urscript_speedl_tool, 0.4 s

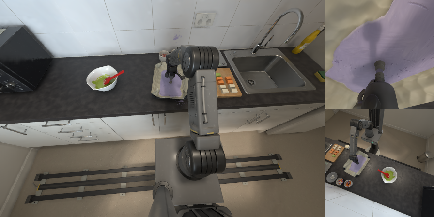R 61 662 613, 0 100 0, -42 0 -91, 40. Base. Camera 669, 0 86 50, 100 0 0

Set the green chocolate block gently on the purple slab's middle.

speedl(in_tool([0.000, 0.000, -0.057, 0.00, 0.00, 0.00]), a=5)
rq_move(0)
set_base([0.000, 0.000, 0.000])
